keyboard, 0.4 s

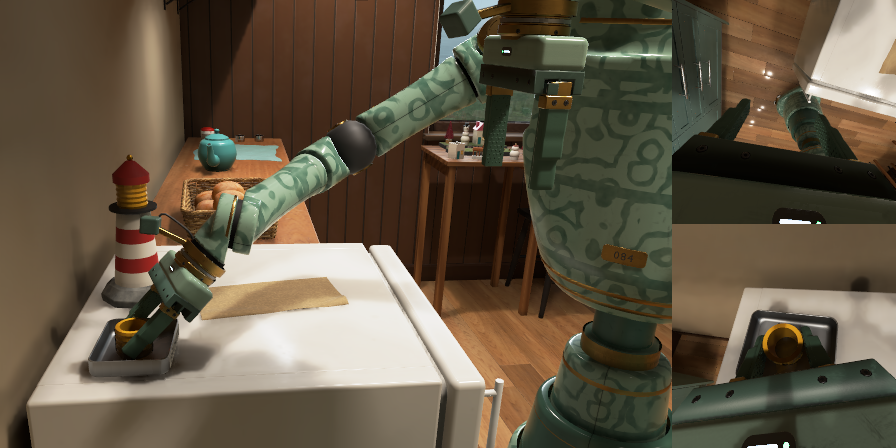R -264 393 701, -64 70 -32, -46 -2 89, 47. L 182 110 563, 0 100 1, -19 -1 98, 90. Base. Camera 421, 1 30 95, 100 -4 0

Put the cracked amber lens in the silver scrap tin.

R> d1 r3 w1 z16
